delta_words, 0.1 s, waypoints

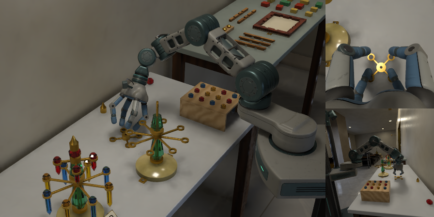R -123 1064 1591, -30 80 -53, -32 43 84, 66, tips 0 -43 158, 42 0 157, 0 43 158, -42 0 158. Base. Camera 1142, 1 53 85, 100 -2 0

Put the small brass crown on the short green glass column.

R left 3 down 5 away 1 tipaway 0 close 1t500501500i500500500m500500500r500500500 B500500500
